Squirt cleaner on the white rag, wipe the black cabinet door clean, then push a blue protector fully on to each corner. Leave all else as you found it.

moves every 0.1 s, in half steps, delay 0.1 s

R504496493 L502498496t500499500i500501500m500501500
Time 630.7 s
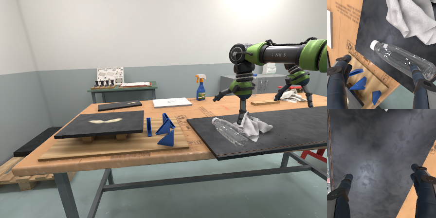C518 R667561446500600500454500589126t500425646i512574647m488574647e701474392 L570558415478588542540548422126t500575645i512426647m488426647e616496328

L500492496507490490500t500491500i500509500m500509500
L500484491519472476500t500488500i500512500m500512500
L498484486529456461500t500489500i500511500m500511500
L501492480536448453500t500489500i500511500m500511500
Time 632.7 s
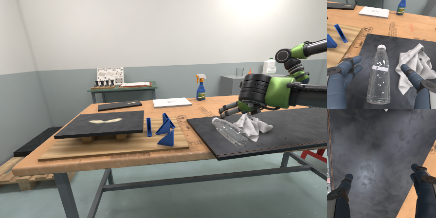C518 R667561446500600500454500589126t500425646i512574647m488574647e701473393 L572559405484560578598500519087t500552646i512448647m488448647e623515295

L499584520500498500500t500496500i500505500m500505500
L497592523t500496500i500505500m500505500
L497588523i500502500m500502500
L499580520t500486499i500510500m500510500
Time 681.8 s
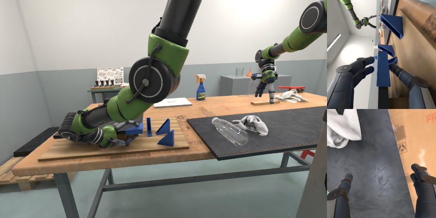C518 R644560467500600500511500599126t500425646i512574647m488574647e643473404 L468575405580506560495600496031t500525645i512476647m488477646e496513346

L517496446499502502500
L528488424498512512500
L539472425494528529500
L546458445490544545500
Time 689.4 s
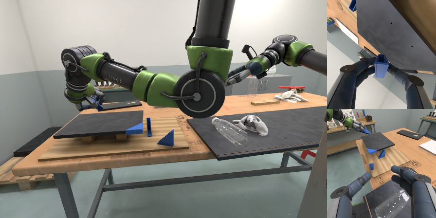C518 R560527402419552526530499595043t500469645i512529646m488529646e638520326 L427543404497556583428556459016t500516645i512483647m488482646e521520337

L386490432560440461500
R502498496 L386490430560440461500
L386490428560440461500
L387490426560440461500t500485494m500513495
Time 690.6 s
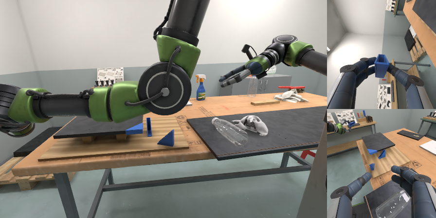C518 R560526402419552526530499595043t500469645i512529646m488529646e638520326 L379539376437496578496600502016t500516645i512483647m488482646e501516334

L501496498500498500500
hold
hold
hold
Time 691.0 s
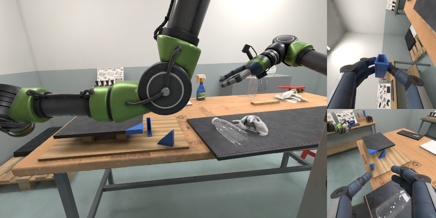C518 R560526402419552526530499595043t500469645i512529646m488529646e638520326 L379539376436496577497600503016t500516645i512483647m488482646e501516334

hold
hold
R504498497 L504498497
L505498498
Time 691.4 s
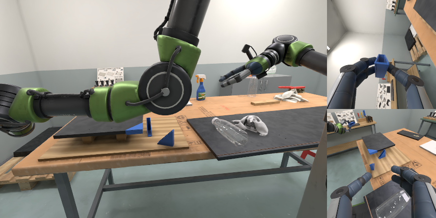C518 R560526402419552526530499595043t500469645i512529646m488529646e638520326 L379539376436496577497600503016t500516645i512483647m488482646e501516334

hold
hold
hold
R502500496
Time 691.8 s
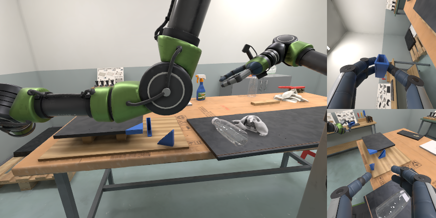C518 R560526402419552526530499595043t500469645i512529646m488529646e638520326 L380539376436496577497600503016t500516645i512483647m488482646e502516334

R502506496e500508500 L501506498e497506501
R502520496e500520500 L501518498e497520501
R504536497e500538500 L501536498e497536501
R503554499e500550500 L501552498e498548499
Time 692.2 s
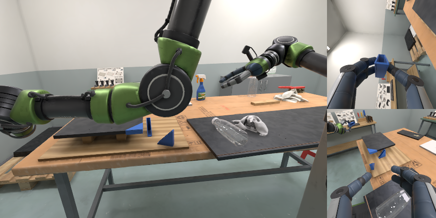C518 R560528402419552526530499595043t500469645i512529646m488529646e638521326 L379541376436496577497600503016t500516645i512483647m488482646e502517334

R503564499e501556498 L503562499e498554499
R501564498e501556498 L503562499e498556499
R502560496e500556500 L504558497m500514495e498556499
R502558496e500556500 L502556496e498556499
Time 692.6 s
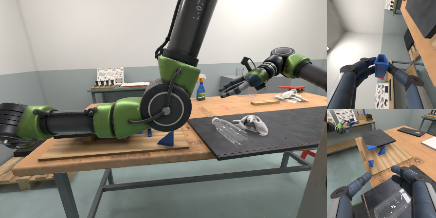C518 R560538402419552526530499595043t500469645i512529646m488529646e638529325 L379550377436496577497600503016t500516645i512483647m488482646e501525334

R504556497e500556500 L502554496e498556499
R503554499e499556502 L501554498e498556499
R503554499e499556502 L501552498e498556499
R501554498e499556502 L503554499e498556499
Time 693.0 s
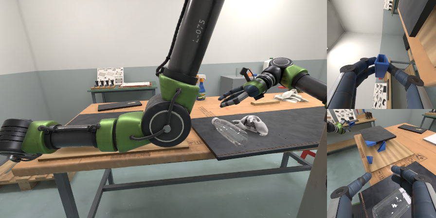C518 R560547402419552526530499595043t500469645i512529646m488529646e638538325 L379560376436496577497600503016t500516645i512483647m488482646e501534334

R501554498e499556502 L503554499e498556499
R501550498e499556502 L503550499e500556500
R501540498e498554504 L501538498e500556500
L501522498
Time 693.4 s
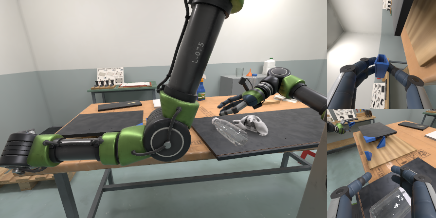C518 R560556402419552526530499595043t500469645i512529646m488529646e638547325 L380568376436496577497600503016t500516645i512483647m488482646e501543334

hold
R504502497
hold
hold
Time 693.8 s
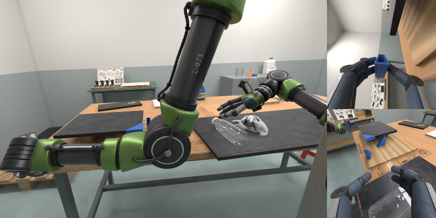C518 R560558402419552526530499595043t500469645i512529646m488529646e638552326 L379570377436496577497600503016t500516645i512483647m488482646e502547334

hold
R501500498 L508512520500502500500
L515522541501504498500
L523528550
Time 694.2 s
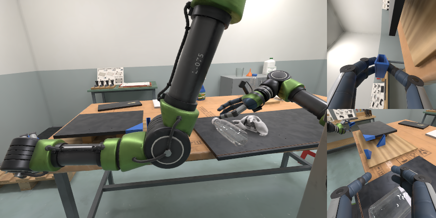C518 R560558402419552526530499595043t500469645i512529646m488529646e638552325 L380571378437496577497600503016t500516645i512483647m488482646e502547334

L526524545
L522516527
hold
hold
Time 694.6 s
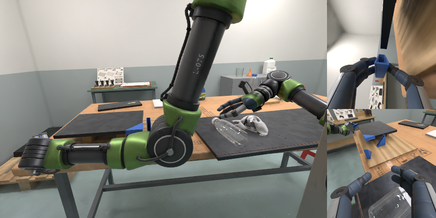C518 R560558402419552526530499595043t500469645i512529646m488529646e638552326 L383575385438496578498600503016t500516645i512483647m488482646e504548335

Lt500486495m500514494
hold
hold
L506498505499500497500
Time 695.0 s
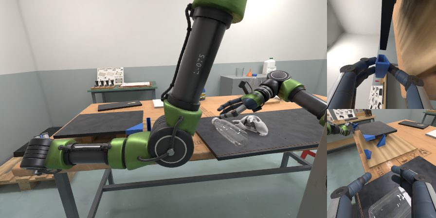C518 R560558402419552526530499595043t500469645i512529646m488529646e638552326 L383575385438496578498600503016t500516645i512483646m488483646e504548335

L511498513497500496500
L514498516
L513498514
L511500510
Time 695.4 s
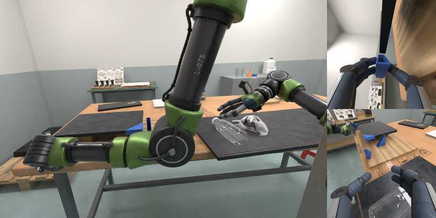C518 R560558402419552526530499595043t500469645i512529646m488529646e638552326 L385575387438498578499600502016t500516645i512483646m488483646e505548336

L508500506
L508500506
L507498504
L508498506
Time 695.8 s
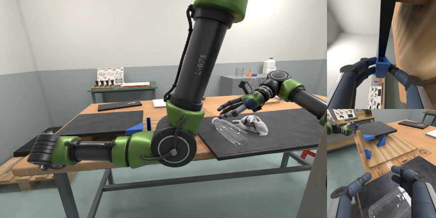C518 R560558402419552526530499595043t500469645i512529646m488529646e638552326 L386576388437498578499600502016t500516645i512483646m488483645e506549336

L510500507
L511500510
L512500511
hold
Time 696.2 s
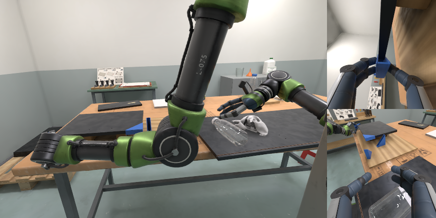C518 R560558402419552526530499595043t500469645i512529646m488529646e638552326 L387575390438498578499600502016t500516645i512483646m488483645e507549336

hold
L504500500
hold
hold
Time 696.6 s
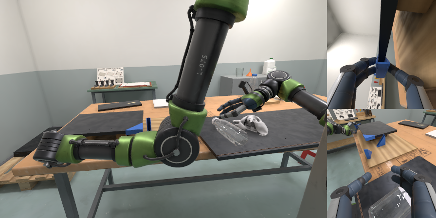C518 R560558402419552526530499595043t500469645i512529646m488529646e638552326 L388575391438498578499600502016t500516645i512483646m488483645e508549337

L512500511499502497500
L519498524497504496500
L526498532497506496500
L529498535496506498500
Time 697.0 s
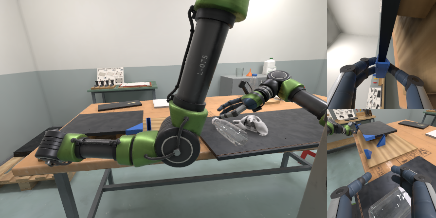C518 R560558402419552526530499595043t500469645i512529646m488529646e638552326 L389575393438499579501600501016t500516645i512483646m488483645e508549337

L526500529
L521500520
L516500513498502499500
L514500507
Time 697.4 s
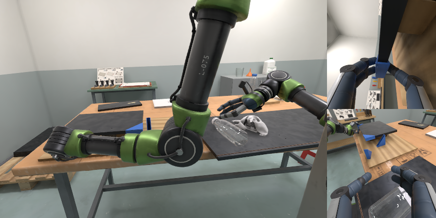C518 R560558402419552526530499595043t500469645i512529646m488529646e638552326 L393575397440501580501600500016t500516645i512483646m488483645e510550337

L511500506
hold
hold
hold
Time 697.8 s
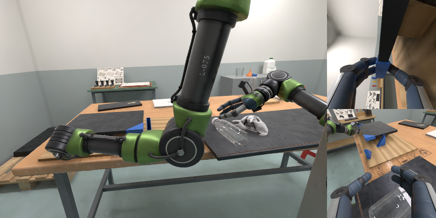C518 R560558402419552526530499595043t500469645i512529646m488529646e638552326 L394575398440501580502600499016t500516645i512483646m488483645e511550337

hold
Lt500488496i500510497m500510497
L504498500497500496500t500496499i500504499m500503499
L503498499496500495500t500501500i500499500m500499500
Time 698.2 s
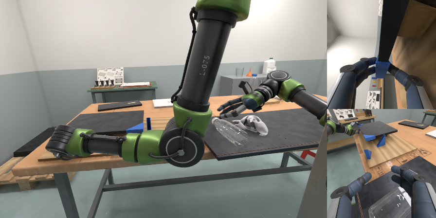C518 R560558402419552526530499595043t500469645i512529646m488529646e638552326 L394575398440502580502600499016t500516645i512483647m488483646e511550337

L503496499494500495500t500502500i500498500m500498500
Lt500503500i500497500m500497500
L501496498495500497500t500504500i500497500m500497500
Lt500506500i500496500m500495500
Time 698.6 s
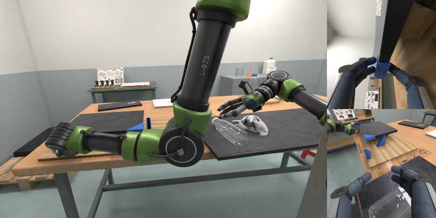C518 R560558402419552526530499595043t500469645i512529646m488529646e638552326 L394575398440505580504600497022t500519646i512480647m488480646e511550338

Lm500498501
Lm500499501
hold
hold
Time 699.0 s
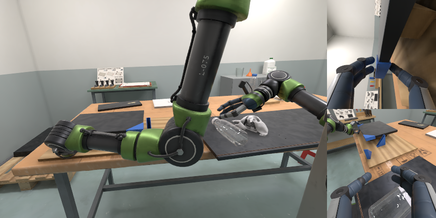C518 R560558402419552526530499595043t500469645i512529646m488529646e638552326 L394575398440507580505600495031t500525646i512477647m488477647e511550338

hold
L501496460499502502500t500504500i500496500m500496500
L503490425494506503500t500509500i500491500m500490500
L520476418475518510500
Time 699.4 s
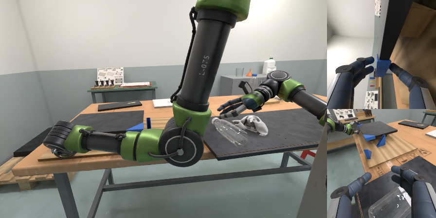C518 R560558402419552526530499595043t500469645i512529646m488529646e638552326 L394575396441507580505600495035t500527646i512475647m488475647e511550337

L544462442453534516500
L562452476437546522500
L573448502429550524500t500501500
L576450519426552525500
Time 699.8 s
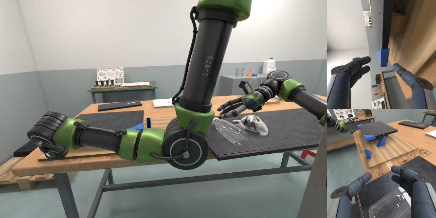C518 R560558402419552526530499595043t500469645i512529646m488529646e638552326 L401570387454523586493595471049t500534646i512468647m488467647e512550336

L578452527425552524500
L579454534425554524500
L579456539425554522500
L582460547425554522500
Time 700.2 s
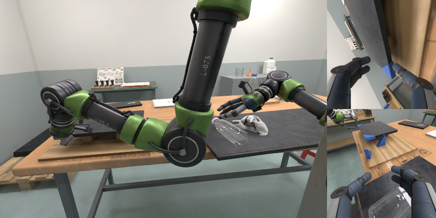C518 R560558402419552526530499595043t500469645i512529646m488529646e638552326 L413564392474553581469574441049t500534646i512468647m488467647e513550338

L582466554424554521500
L582474563425554520500
L581482569426554518500
L583488574424554517500
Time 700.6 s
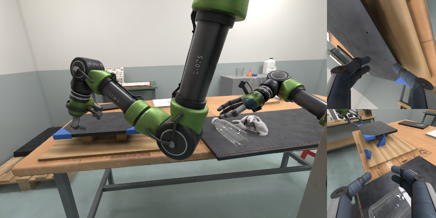C518 R560558402419552526530499595043t500469645i512529646m488529646e638552326 L426560400487580558442541430049t500534646i512468647m488467647e511549343

L583492579425554515500
L584492582423554514500
L583494583423552514500
L585494584423552514500
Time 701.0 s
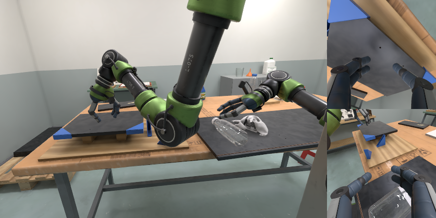C518 R560558402419552526530499595043t500469645i512529646m488529646e638552325 L439560412492597523420507440049t500534646i512468647m488467647e509547354

L587494585421550513500
L587494585422550511500
L587494585420548511500
L589496584420546511500
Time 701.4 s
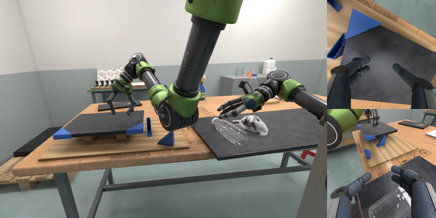C518 R560558402419552526530499595043t500469645i512529646m488529646e638552325 L452559425485597482407480468049t500534646i512468647m488467647e511543368

L591498581418544511500
L597502575416542510500
L598508567416540510500
L600516554416536510500
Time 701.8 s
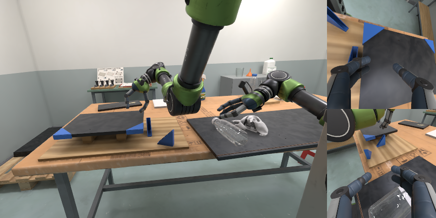C518 R560558402419552526530499595043t500469645i512529646m488529646e638552325 L466559437472579446405468503049t500534646i512468647m488467647e517537382

L601526541414534510500
L598540519414532510500
L591548502417528509500
L565538493440520507500
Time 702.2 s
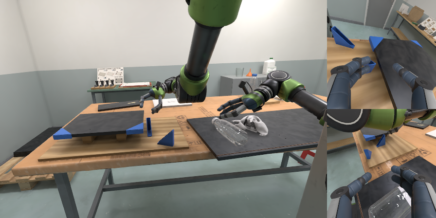C518 R560558402419552526530499595043t500469645i512529646m488529646e638552325 L481563443455545422411473536049t500534646i512468647m488467647e525530394

hold
L514506494
hold
L502498496500500500500
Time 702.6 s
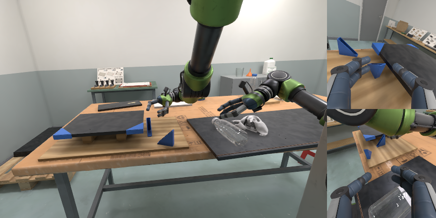C518 R560558402419552526530499595043t500469645i512529646m488529646e638552325 L487566443449527418414479546049t500534646i512468647m488467647e530526398

hold
hold
L494518490
L488538485
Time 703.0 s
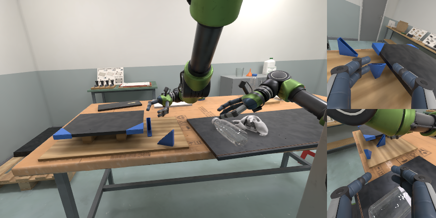C518 R560558402419552526530499595043t500469645i512529646m488529646e638552325 L487566443449527418414479546049t500534646i512468647m488467647e530526398

L483554480
L485556481
L489554483
L490550484
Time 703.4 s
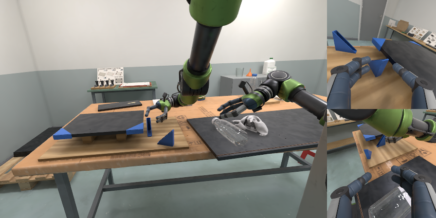C518 R560558402419552526530499595043t500469645i512529646m488529646e638552325 L485575440449526418414479546049t500534646i512468647m488467647e529525400

L490538479
L492524471
L493514465
L494506463
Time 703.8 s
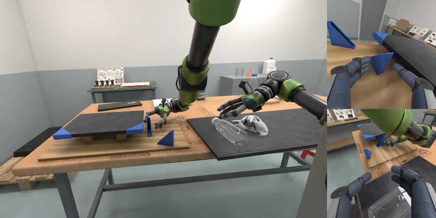C518 R560558402419552526530499595043t500469645i512529646m488529646e638552325 L483581437449527418414479546049t500534646i512468647m488467647e528521404

L497500471
hold
hold
hold
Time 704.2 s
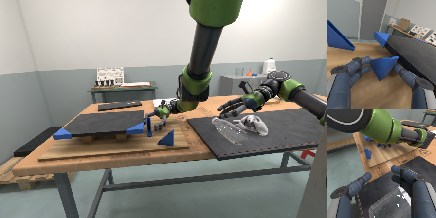C518 R560558402419552526530499595043t500469645i512529646m488529646e638552325 L482582434449527418414479546049t500534646i512468647m488467647e528529395

L502498496
hold
hold
Lt500495500i500506500m500505500
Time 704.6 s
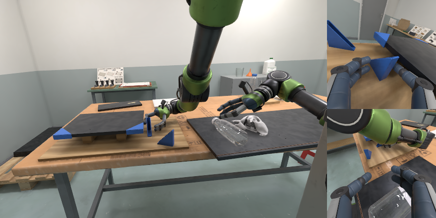C518 R560558402419552526530499595043t500469645i512529646m488529646e638552325 L483582433449527418414479546049t500534646i512468647m488467647e528530394

hold
Lt500495500i500506500m500506500
Lt500494500i500506500m500506500
Lt500494500i500506500m500506500
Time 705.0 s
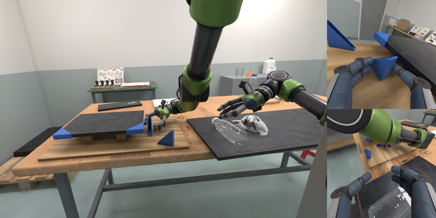C518 R560558402419552526530499595043t500469645i512529646m488529646e638552325 L483582433449527418414479546039t500529646i512474647m488472647e528530394

Lt500494500i500506500m500506500
Lt500494500i500506500m500506500
Lt500494500i500506500m500506500
Lt500494500i500506500m500506500
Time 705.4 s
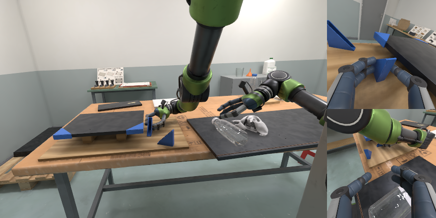C518 R560558402419552526530499595043t500469645i512529646m488529646e638552325 L483582433449527418414479546025t500522646i512480647m488479647e528530394

Lt500498499i500502499m500502499
Lt500493497i500506497m500505497
Lt500487494i500511495m500510496
Lt500483493i500514495m500513495
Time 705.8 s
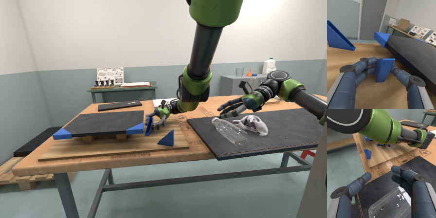C518 R560558402419552526530499595043t500469645i512529646m488529646e638552325 L483582433449527418414479546019t500519645i512483647m488481646e528530394

Lt500485494
Lm500513496
Li500514495
hold
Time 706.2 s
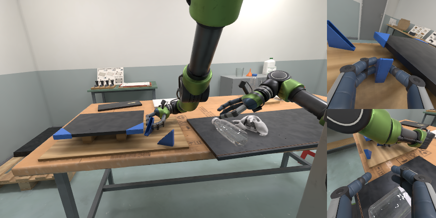C518 R560558402419552526530499595043t500469645i512529646m488529646e638552325 L483582433449527418414479546017t500517644i512483647m488482646e528530394

hold
hold
hold
L500498496
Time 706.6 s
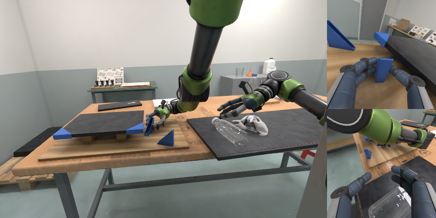C518 R560558402419552526530499595043t500469645i512529646m488529646e638552325 L483582433449527418414479546017t500517644i512483647m488482646e528530394

L498498495
hold
hold
hold
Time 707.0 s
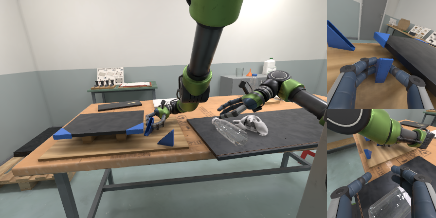C518 R560558402419552526530499595043t500469645i512529646m488529646e638552325 L482582433449527418414479546017t500517644i512483647m488482646e528530394

L513466505
L526436516502500496500
L529420544513494484500
L523424568524488467500
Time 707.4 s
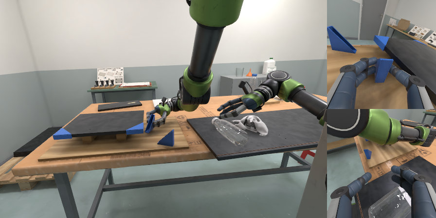C518 R560558402419552526530499595043t500469645i512529646m488529646e638552325 L484576435450528418414479546017t500517644i512483647m488482646e529531392

L509444588536476453500
L494462594544466442500
L483472590548458437500t500487496m500514495
L477472583549454435500
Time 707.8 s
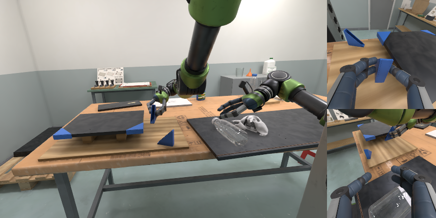C518 R560558402419552526530499595043t500469645i512529646m488529646e638552325 L486569448471553421405495532017t500517644i512483647m488482646e526524400

L477470571549450435500
L475468561548448437500
L472468553547446439500
L469468547546446438500
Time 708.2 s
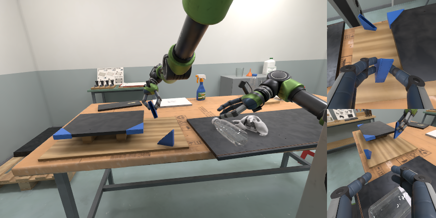C518 R560558402419552526530499595043t500469645i512529646m488529646e638552325 L483566460514575436403524508017t500517645i512483647m488482646e514510410

L465470541546444438500
L464472535544444437500
L461474532544442437500
L460474529544442437500
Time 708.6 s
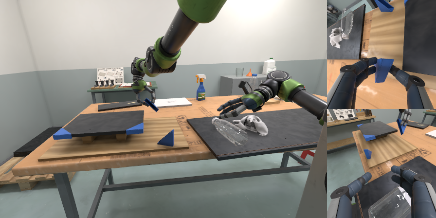C518 R560558402419552526530499595043t500469645i512529646m488529646e638552325 L479562468555576465417555489017t500517645i512483647m488482646e499503410

L461474527543442439500
L462476525543442439500
L465478525543442439500
L466480523540444440500
